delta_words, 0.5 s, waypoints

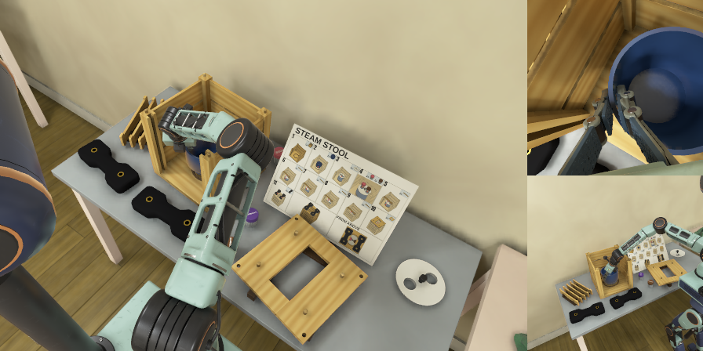R -208 983 912, -2 87 49, 100 1 2, 8. Base. Camera 1116, 5 78 63, 100 -6 0

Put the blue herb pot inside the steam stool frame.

R right 3 up 1 tipright 1 close 8 B500500500
